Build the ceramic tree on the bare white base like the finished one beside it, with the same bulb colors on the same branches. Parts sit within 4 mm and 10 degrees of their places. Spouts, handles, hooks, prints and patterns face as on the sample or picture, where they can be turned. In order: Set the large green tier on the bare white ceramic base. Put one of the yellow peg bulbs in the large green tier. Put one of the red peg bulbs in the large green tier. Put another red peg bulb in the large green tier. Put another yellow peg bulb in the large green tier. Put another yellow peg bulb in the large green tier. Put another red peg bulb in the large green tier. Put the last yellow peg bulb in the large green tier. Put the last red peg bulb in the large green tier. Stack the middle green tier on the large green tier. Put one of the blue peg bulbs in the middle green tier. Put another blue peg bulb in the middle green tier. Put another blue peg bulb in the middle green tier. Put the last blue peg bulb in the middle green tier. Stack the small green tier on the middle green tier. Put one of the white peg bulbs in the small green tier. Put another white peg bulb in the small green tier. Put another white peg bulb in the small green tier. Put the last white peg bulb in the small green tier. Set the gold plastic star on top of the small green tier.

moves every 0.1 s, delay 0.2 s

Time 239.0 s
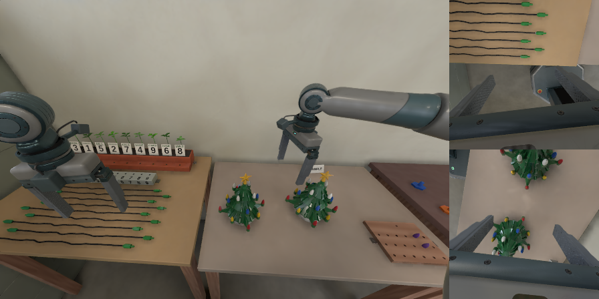C535 R561599356500600500483500599128e634534312 L413593310500600500599500512128e346516259

hold
hold
hold
hold
hold
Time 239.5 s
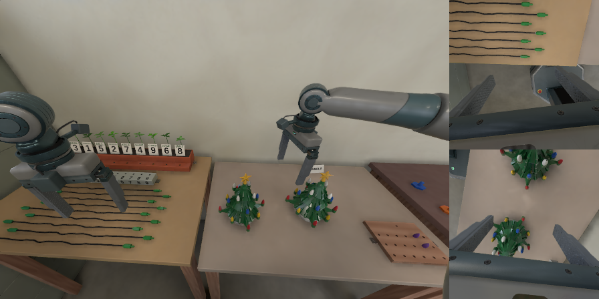C535 R561599356500600500483500599128e634534312 L413593310500600500599500512128e346516259

hold
hold
hold
hold
hold
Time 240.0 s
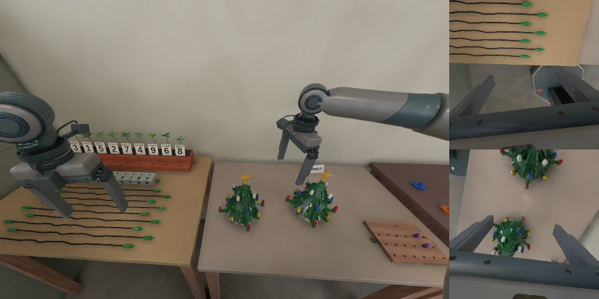C535 R561599356500600500483500599128e634534312 L413593310500600500599500512128e346516259

done
